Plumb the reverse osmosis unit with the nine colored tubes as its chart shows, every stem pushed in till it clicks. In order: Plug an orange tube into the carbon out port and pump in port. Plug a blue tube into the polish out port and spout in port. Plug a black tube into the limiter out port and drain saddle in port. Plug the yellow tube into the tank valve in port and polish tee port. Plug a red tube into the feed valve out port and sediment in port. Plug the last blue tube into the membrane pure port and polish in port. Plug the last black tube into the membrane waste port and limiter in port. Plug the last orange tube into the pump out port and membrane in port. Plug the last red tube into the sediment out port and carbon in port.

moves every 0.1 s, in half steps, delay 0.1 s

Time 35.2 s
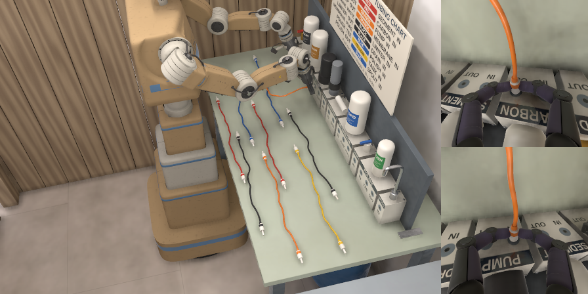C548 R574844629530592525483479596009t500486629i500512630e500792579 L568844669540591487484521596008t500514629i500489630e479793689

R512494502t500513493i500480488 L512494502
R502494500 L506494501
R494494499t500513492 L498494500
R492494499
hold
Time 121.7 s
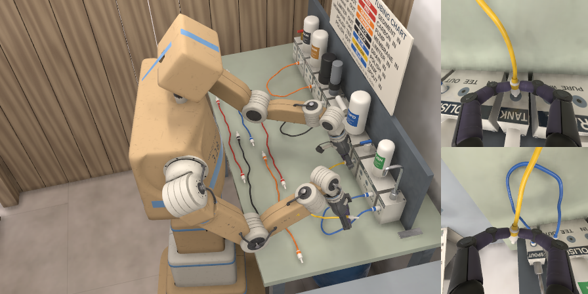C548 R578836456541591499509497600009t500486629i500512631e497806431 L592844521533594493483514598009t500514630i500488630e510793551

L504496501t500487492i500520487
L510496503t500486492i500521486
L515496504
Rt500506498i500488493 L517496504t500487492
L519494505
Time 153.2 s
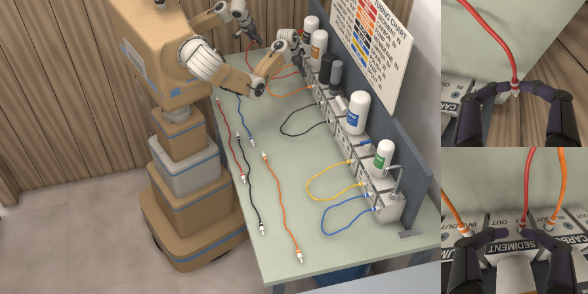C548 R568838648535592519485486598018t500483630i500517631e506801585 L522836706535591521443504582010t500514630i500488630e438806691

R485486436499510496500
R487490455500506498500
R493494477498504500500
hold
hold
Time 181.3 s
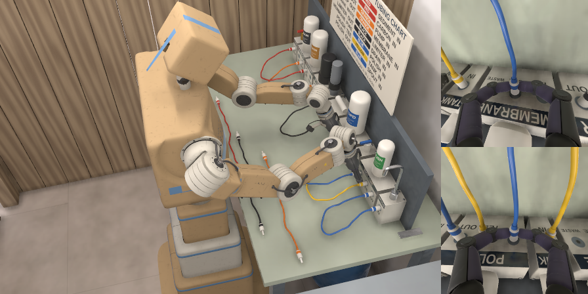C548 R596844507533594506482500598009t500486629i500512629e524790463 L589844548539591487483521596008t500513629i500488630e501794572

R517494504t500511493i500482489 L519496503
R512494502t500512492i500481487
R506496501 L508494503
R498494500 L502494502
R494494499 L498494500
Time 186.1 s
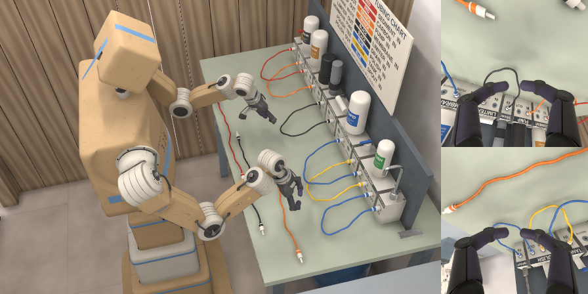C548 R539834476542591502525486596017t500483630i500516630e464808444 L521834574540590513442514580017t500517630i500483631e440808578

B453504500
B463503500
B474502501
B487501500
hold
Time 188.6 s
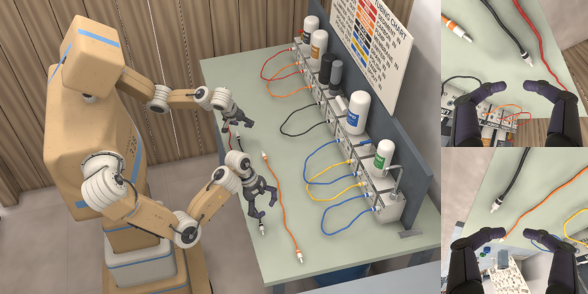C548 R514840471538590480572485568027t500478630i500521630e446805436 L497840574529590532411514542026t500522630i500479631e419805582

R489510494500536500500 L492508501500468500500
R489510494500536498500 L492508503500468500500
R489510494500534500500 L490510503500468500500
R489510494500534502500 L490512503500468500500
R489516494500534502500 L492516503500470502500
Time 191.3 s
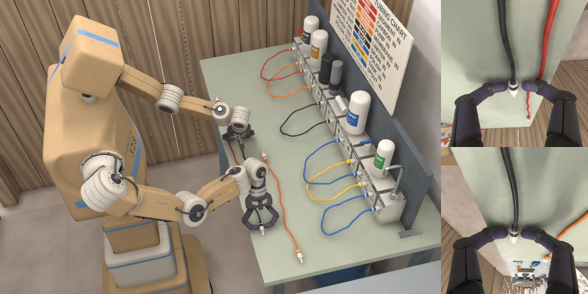C548 R508860466506591460599500513019t500482629i500517630e451798449 L493860575495591540401500487021t500519630i500482630e431795570

Rt500503501i500496501 Lt500496500i500505500
Rt500500499i500497499 Li500505500
Rt500505496i500489493 Li500505500
Rt500510493i500482488 Lt500498499i500504498
R498500498t500512493i500481488 Lt500492496i500513493
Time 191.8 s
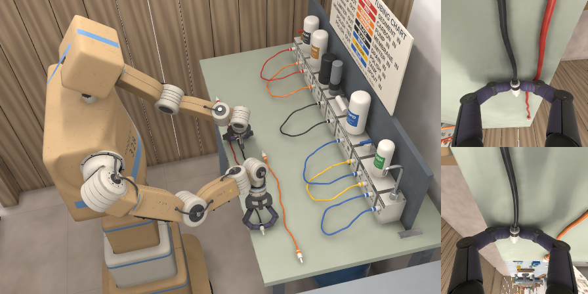C548 R508860466506591460599500513010t500486628i500513629e451798449 L493860575495591540401500487012t500516630i500488630e431795570

Rt500512494i500481489 Lt500487492i500520487
Lt500486492i500521486
R498496498t500512494 L496500501i500520487
R498486498500500498500 L498490500t500486493
R498472498501496496500t500511494i500483490 L498476500501502496500
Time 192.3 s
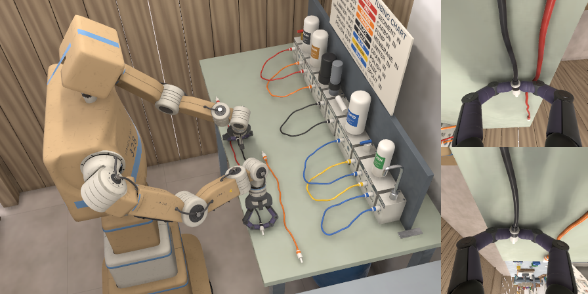C548 R508860466506591460599500513008t500487628i500512629e451798449 L493860575495591540401500487009t500515629i500490629e431795570

R498452500503490490500t500507497i500488494 L496452501500510488500t500487493i500519488
R494436503504482483500t500505498i500491496 L493438497502516484500t500489494i500516490
R495440505504474485500t500507497i500488494 L495440497502522484500t500488493i500518488
R497454505503470490500t500509495i500486492 L497454494500528488500t500487493i500520487
R501466508501468496500t500510494i500484491 L501466494499532494500t500486492i500521486
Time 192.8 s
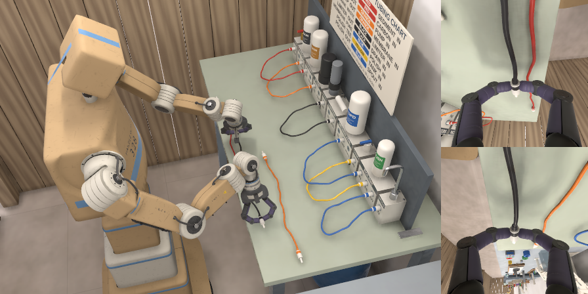C548 R509848467520591464596489526009t500487629i500512630e449802440 L493849575509591541401511499009t500514629i500489630e425801578

R501476508500466498500t500511493i500482489 L503474492500534498500
R501478508500466500500t500510494i500483490 L501478492500534500500t500489494i500517490
R501478508502464500500t500506496i500489494 L501478492500534500500t500493497i500512494
R501480510502464500500t500505498i500492496 L503478492500534500500t500494497i500510495
R502482512500464500500 L503482490500534500500
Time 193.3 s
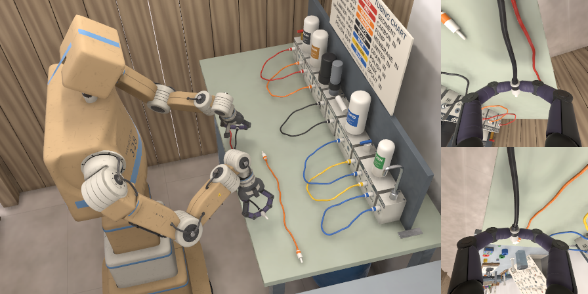C548 R510841469533591474582486555009t500487629i500512630e446805436 L494842572524591535406514530009t500514630i500489630e420804581

R503486518498466500500t500505497 L504486485500532500500
R505492521498466500500 L508490483502534500500i500511494
R505494521496464501500 L510494482502534502500
R505494521496464501500 L509494480502534502500
R505494521498466500500 L507494481502532502500
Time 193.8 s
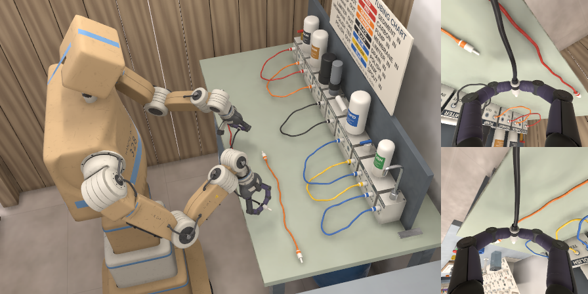C548 R511839474539591484562487578009t500486629i500512630e443807437 L496839569533590527418513556009t500514630i500489631e418806579

R507494521498464500500 L507494481502534502500
R507494521496464501500 L508494483504534501500
R505494523496464501500 L507494481504534501500
R505492521498466500500 L507494481502534502500
R507494521498464500500 L509494480502534502500
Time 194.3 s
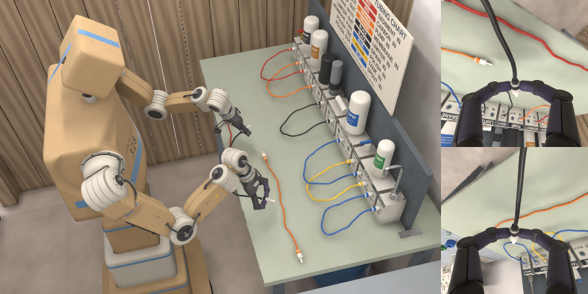C548 R514838481541591496529491595009t500486629i500512630e442807441 L500838563539590518442509581009t500514630i500489631e417807576

R507494521496464501500 L509494480502534502500
R505494521496466501500 L508492483502534502500
R505494518498474500500 L506494485502526502500
R502494514498480500500 L503496490502518500500
R501496506500490500500 L501496494500510500500
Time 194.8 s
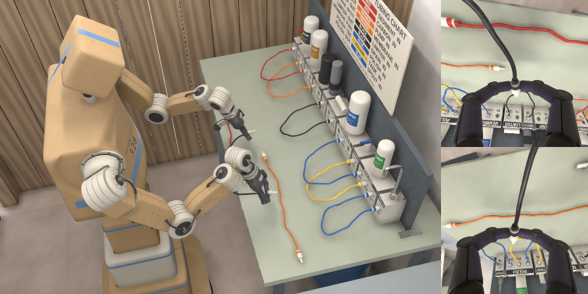C548 R516837487540591505500494600009t500486629i500512630e442807446 L502837558541591508468506594009t500514630i500489631e418807571

hold
R498496498500500500500
hold
hold
B503501500
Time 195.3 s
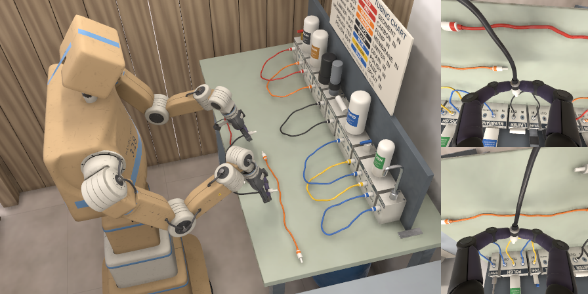C548 R516837488540591508494494600009t500486629i500512630e442806447 L503837557541591506474506596009t500514630i500489631e418807570

B508503500
B514505500
B520507500
B525508500
B530510499
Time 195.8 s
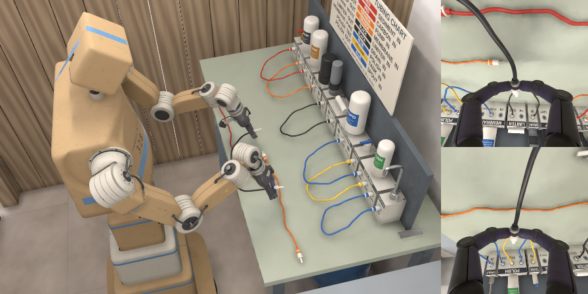C548 R523837492540591508494494600009t500487629i500512630e447806450 L510837561541591506473506596009t500514630i500489631e424806573

B534512499
B537513500
B540513500
B542514499
B543515499
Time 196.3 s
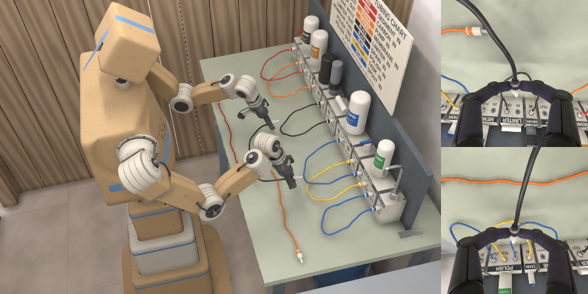C548 R541837502540591508494494600009t500487629i500512630e465806460 L528837571541591506474506596009t500514630i500489631e441806583

B542515500
L496496501 B541514500
B541514500
B539513500
B535512499
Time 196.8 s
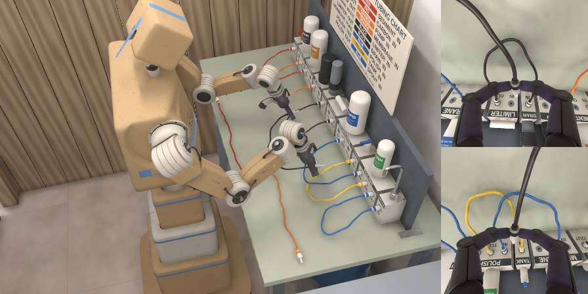C548 R562837514540591507494494600009t500487629i500512630e485806472 L549837583541591506474506596009t500514630i500489631e463807595

B531511499
B527509500
B521507500
B516505500
B511503500
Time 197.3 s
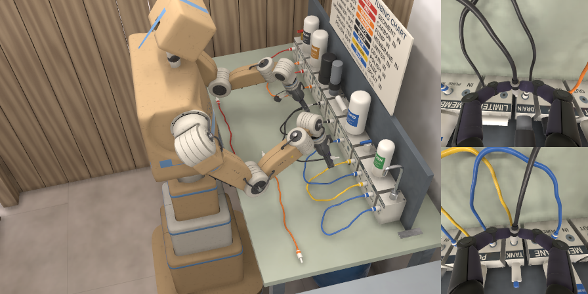C548 R576837521540591507494494600009t500487629i500512630e500806480 L563837590541591506474506596009t500514630i500489631e477807603

hold
hold
hold
hold
hold
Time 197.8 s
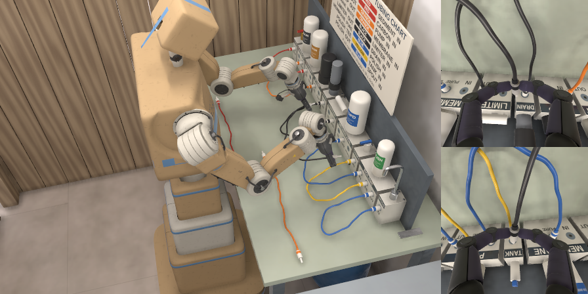C548 R577837522540591508494494600009t500487629i500512630e503806481 L564837591541591506474506596009t500514630i500489631e480807604

R510498513502498502500 L514498498
R518498526504494501500 L525498492497500496500
R522504539507488503500 L536504485495500493500
R521512547509484505500t500507496i500490494 L540512480493500491500t500492495i500513492
R515520544509484505500t500506496i500491495 L533522479493500491500t500493496i500512493
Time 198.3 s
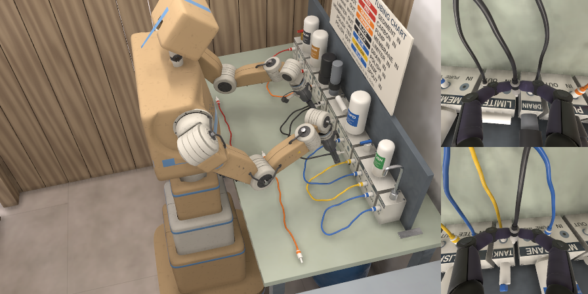C548 R582838528537592513488491599009t500487629i500512630e506803484 L571838589544590504474509596009t500514630i500489631e483804605

R507524535507486503500t500508496i500489494 L522528483493500491500t500491495i500514492
R505522521504492501500t500509495i500486492 L510522488t500490494i500516490
R503514510t500510494i500484491 L505512495t500488493i500518488
R502506502t500509494i500485491 L502506498t500489494i500517489
Rt500505497i500491496 Lt500493496i500511493
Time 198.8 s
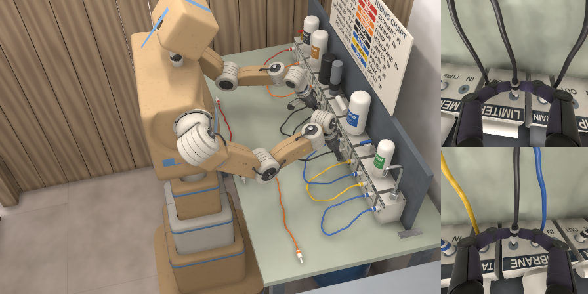C548 R584844536533592519481486597009t500487629i500512630e509799487 L577844586548588500474514596009t500514630i500489630e485803606

Ri500492496 Lt500494497i500511494
hold
hold
hold
hold
L496496501498506502500
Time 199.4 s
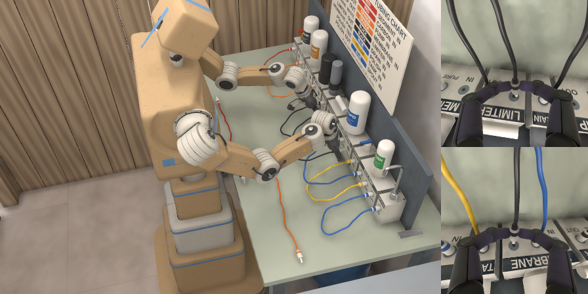C548 R585844535533592520481486597009t500487629i500512630e509799487 L577844585548588500475514596009t500515630i500489630e485803606

L496494499499512508500
L495494497499514510500
L495494497499514508500
L496496499499508506500
hold
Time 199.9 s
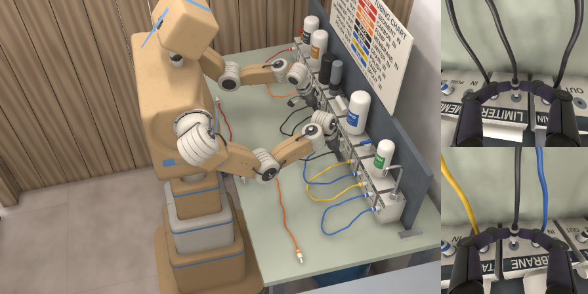C548 R585844535533592520481486597009t500487629i500512630e509799487 L576844585542591494484513598009t500515630i500489630e487801604

L498496500
hold
R498498500
R502496502500500502500 L502496500500502500500
R507494503 L506496501498502502500
R508496503500500502500 L508498501
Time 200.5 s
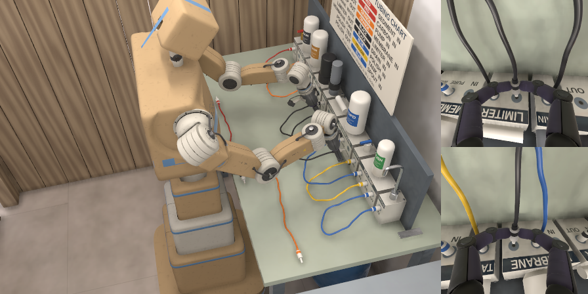C548 R585844536533592520481486597009t500487629i500512630e510799488 L576844585541591494484513598009t500515630i500489630e488800604

R510498503 L508498501
R510496501 L508496503
R508496501 L508496503
R504498501
L502496500t500492496
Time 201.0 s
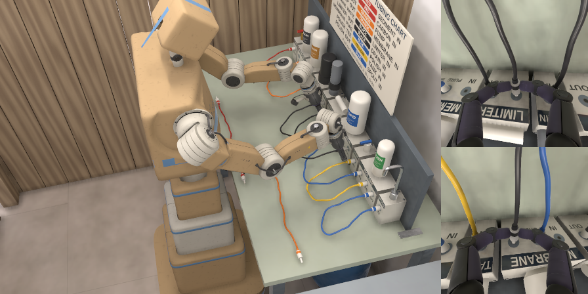C548 R588844536532593520481486597009t500487629i500512630e513795489 L579844586540592493485514598009t500514630i500489630e491797604

Lt500491495i500514492
Lt500490494i500516490
Lt500488493i500518489
Lt500487492i500520487
R502496500 L504496501t500486491i500521485
R506496501 L508496501
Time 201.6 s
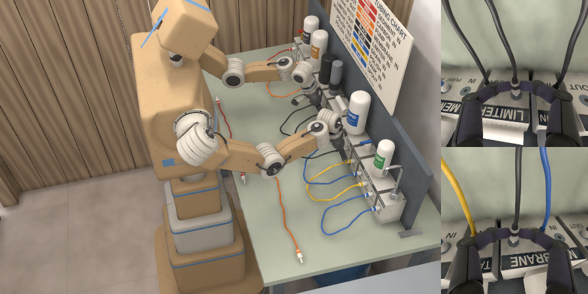C548 R589844537532593520481486597009t500487629i500512630e513795489 L580844586540592493484514598009t500514629i500489630e491797604

R512496502t500506497i500490494 L514494502
R516496502t500507496i500488493 L514496502
R514496502t500509495i500486491 L517494504
R516496502t500510495i500484491 L521494503
R516496502t500511494i500483489 L521494503
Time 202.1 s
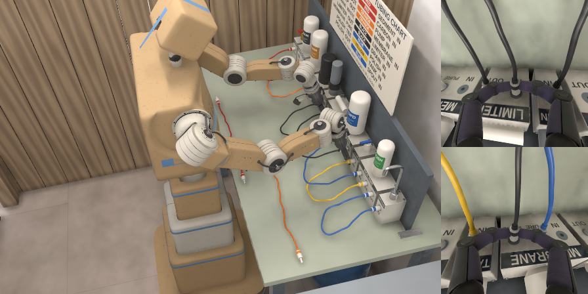C548 R591844537532593520481486597009t500487629i500512629e516791490 L582844586539592493485514598008t500514629i500489630e494794604

R514494502t500512493i500481488
R506494501 L508494501
R496496501 L502494500
R492496499 L498494498
hold
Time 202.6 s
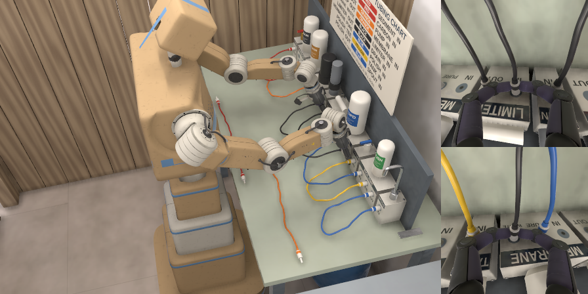C548 R592844537532593520481486597009t500487629i500512629e517790490 L583844586540592493485514598008t500514629i500489630e494793604

hold
Rt500509495i500485491
Rt500507497i500489494
Rt500504498i500494497 Lt500493496i500512494
Rt500500499i500499500 Lt500500499i500501500
Rt500498500i500502500 Lt500502500i500498500
Rt500497499i500503499 L500496500t500503500i500497500
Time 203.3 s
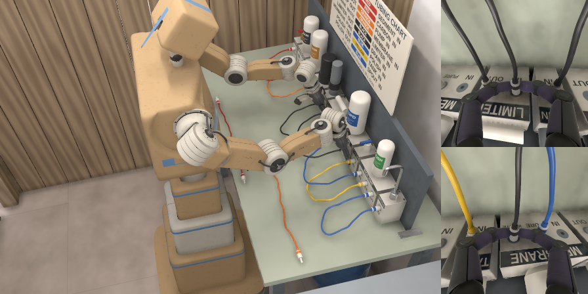C548 R592844537532593520481486597011t500485629i500513630e516791489 L583844586540592493485514598011t500516629i500489630e494794604

Ri500502499
hold
Rt500500501i500501501 Li500498500
Ri500501501 Lt500499500i500497500
R493488495t500500501 L492488501
R490472487500502500500i500501501 L487474506500498500500t500500501
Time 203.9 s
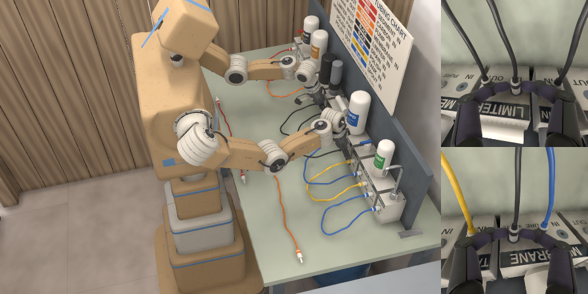C548 R592844537532593520481486597016t500483629i500516630e516792489 L583844586540592493485514598017t500517629i500484630e494794604

R484466472500510498500 L476468516500490500500
R475470451500520498500 L462468530502480498500
R468476436500528498500 L453474539502472498500
R467482428497534496500 L448482546502466498500
R467486424497536496500 L446486548502464500500
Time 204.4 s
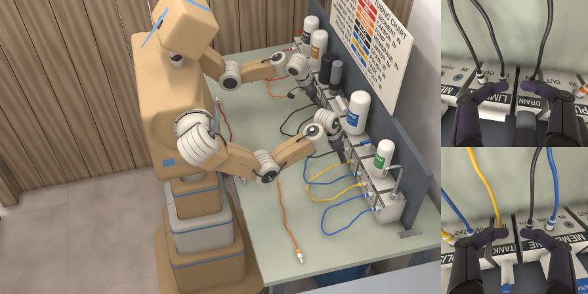C548 R586837525537592514497486599017t500483630i500516631e510800486 L574837594542591501469514594018t500518630i500483630e488801604

R469486426499534496500 L448488548500464500500
R472488433499532496500 L454490543500468500500
R476492447498526498500 L462490534502476500500
R485494466498516500500 L477492522502484500500
R494496485 L489496510
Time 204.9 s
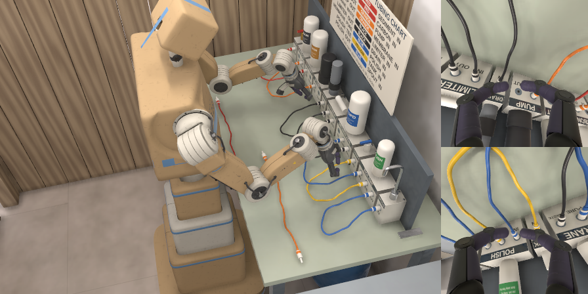C548 R580834508542591502524486596017t500483630i500516631e502808476 L562834605541590512445514582018t500518630i500483630e478808608

R497498496500502500500
hold
hold
B499498500
B494493500
B488486500
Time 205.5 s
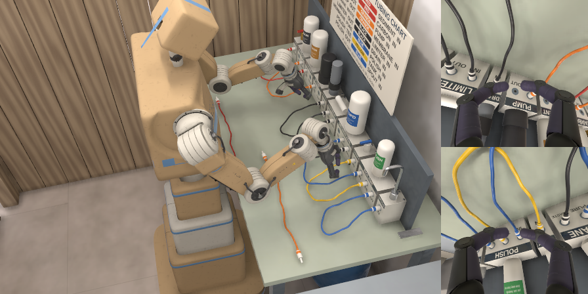C548 R579834507542591502525486596017t500483630i500516631e501808475 L562834605541590513443514581018t500518630i500483630e477808609

B481479500
B475472500
B470465501
B466461501
B463458500
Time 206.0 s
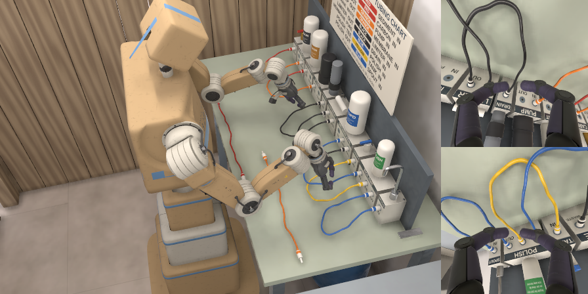C548 R572834495542591502525487596017t500483630i500516631e492809460 L554834593541590513443514581018t500518630i500483630e468808594

B462456500
B462456500
B462457500
B463458500
B467461500
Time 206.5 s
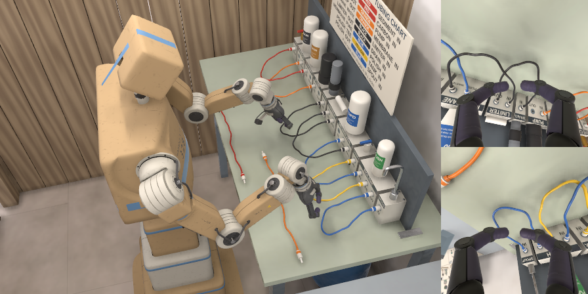C548 R555834466542591502525486596017t500483630i500516631e477808433 L537834564540590513443514581018t500518630i500483630e453808567

B472467500
B476473501
B482480501
B489487500
hold
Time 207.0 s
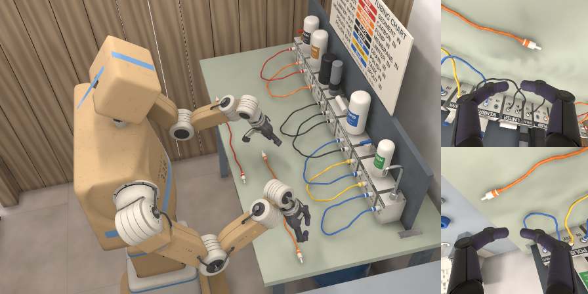C548 R544834447542591502525486596017t500483630i500516631e466808415 L526834546541590514443513581018t500518630i500483630e441808548

hold
hold
hold
hold
hold
